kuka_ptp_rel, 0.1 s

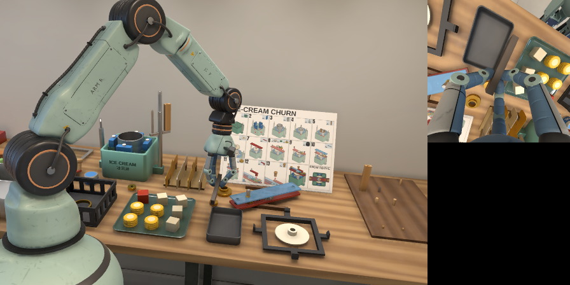R joints 52 32 98 -2 56 -127, 241 -394 135, -23 7 -97, 26 97 0, 10, tips 0 -17 146, 9 6 144, -9 6 144. Torso joints 261. Base. Camera -735 -312 679, 92 -6 -39, -5 -100 5

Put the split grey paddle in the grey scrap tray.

PTP_REL {A1 0.33, A2 2.14, A3 -1.41, A4 -2.17, A5 0.82, A6 -0.24}
GRIP(0.0)
